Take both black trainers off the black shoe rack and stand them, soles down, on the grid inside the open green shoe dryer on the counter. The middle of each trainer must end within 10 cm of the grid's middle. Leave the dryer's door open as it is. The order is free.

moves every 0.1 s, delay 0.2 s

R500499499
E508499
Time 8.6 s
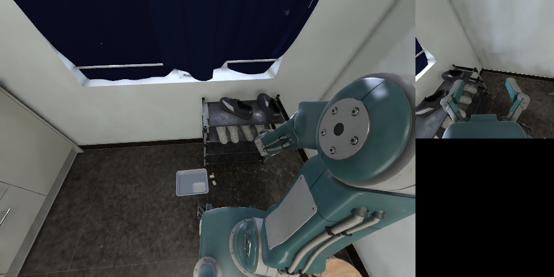C554 R591615344581529551547522414070 E503555

E527498
E556496
E587494
R501498499 E616492
E638491
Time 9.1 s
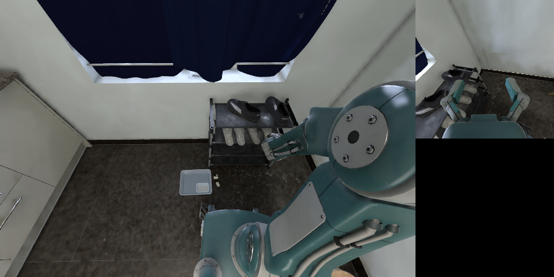C554 R601615335585529543538522410070 E508554

E653490
E659490
E656490
E643490
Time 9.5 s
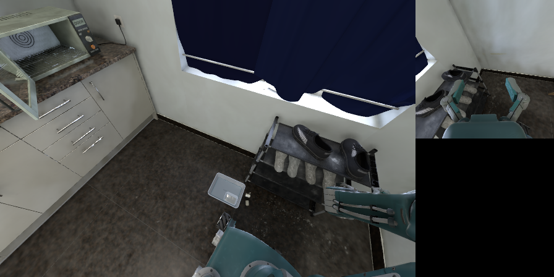C552 R640615266595529492485522404070 E540552

E622491
E594493
E561496
hold
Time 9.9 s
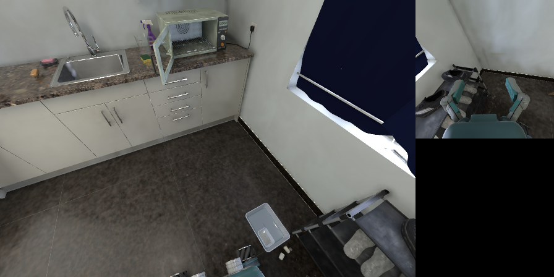C549 R634616175572529437431522432070 E577550

hold
hold
hold
hold
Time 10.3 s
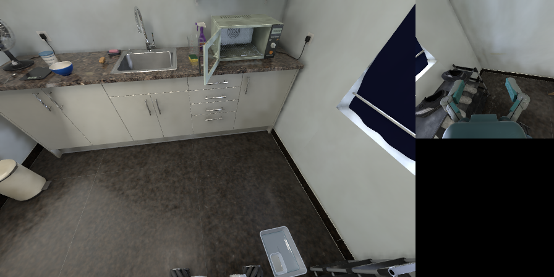C548 R619617149557529423418522447070 E589549

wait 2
E493499
E474498
E447497
E416495
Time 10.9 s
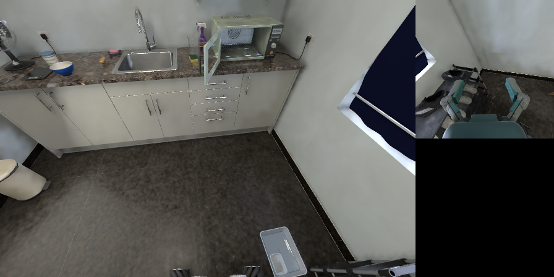C548 R620617150558529424419522446070 E588549

E388493
E364492
E348491
E339491
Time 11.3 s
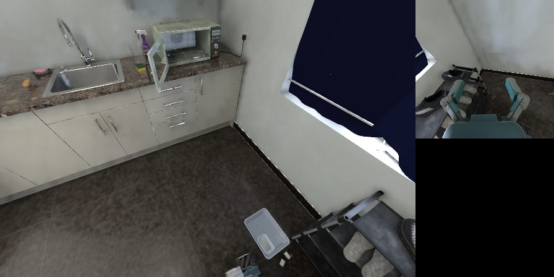C547 R641617199582529450443522421070 E567547

E338490
E345491
E359491
E381493
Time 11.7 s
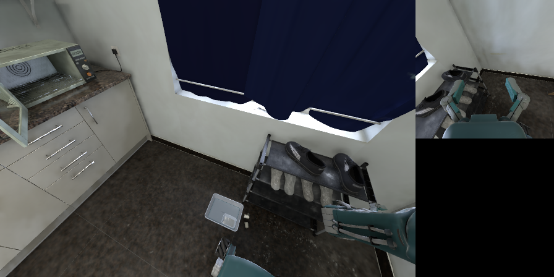C545 R629618295595529514507522403070 E527545

E409494
E442496
hold
hold
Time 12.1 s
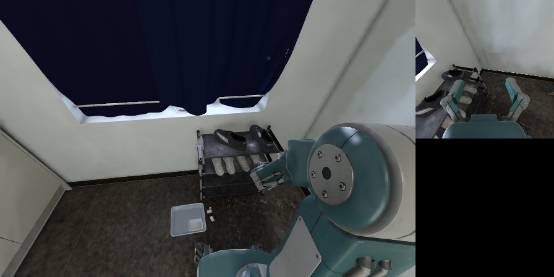C543 R581618348576529558553522418070 E498543

hold
hold
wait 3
B502495505
B506484518
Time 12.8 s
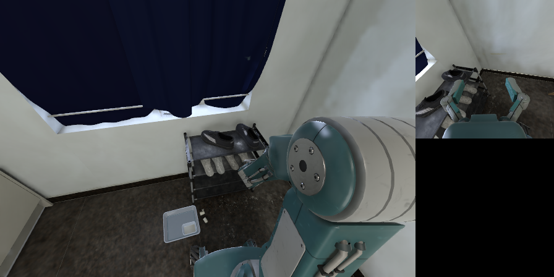C543 R573619353572529563559522422070 E494543

B513469535
B518457547
B520452551
B518455548
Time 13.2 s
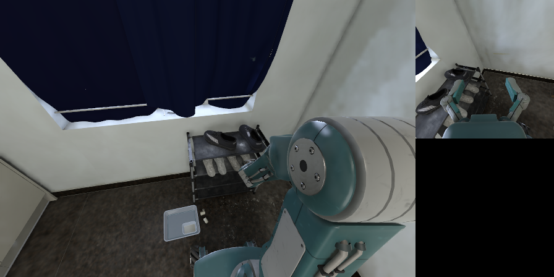C542 R575618353572528563559522422070 E494543

B514466539
B508482524
hold
hold
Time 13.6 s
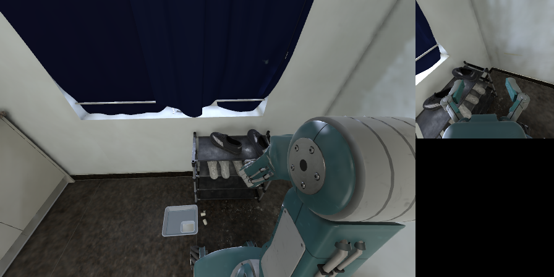C543 R573619353572529563558523422070 E494543

hold
hold
hold
hold
